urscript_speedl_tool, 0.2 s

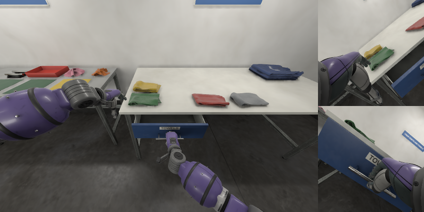R 61 607 384, 0 87 50, 0 -50 87, 1, tips 15 40 123, 22 56 124, 5 57 124, -13 58 122. L -196 347 403, 4 98 21, -17 21 -96, 96, tips 15 12 123, 21 -105 124, 4 -106 126, -13 -107 121. Base. Head 0 40. Camera 1289, 0 65 76, 100 0 0

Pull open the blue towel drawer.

speedl(in_tool([-0.001, -0.081, -0.046, 0.00, 0.00, 0.00]), a=5) # right
rq_move(255) # right
set_thumb([0.000, 0.000, 0.000]) # right
set_index([0.000, 0.000, 0.000]) # right
set_middle([0.000, 0.000, 0.000]) # right
set_ring([0.000, 0.000, 0.000]) # right
speedl(in_tool([0.000, 0.000, 0.000, 0.00, 0.00, 0.00]), a=5) # left
rq_move(0) # left
set_thumb([0.000, 0.000, 0.000]) # left
set_index([0.000, 0.000, 0.000]) # left
set_middle([0.000, 0.000, 0.000]) # left
set_ring([0.000, 0.000, 0.000]) # left
set_base([0.000, 0.000, 0.00])
set_head([0.00, 0.00])
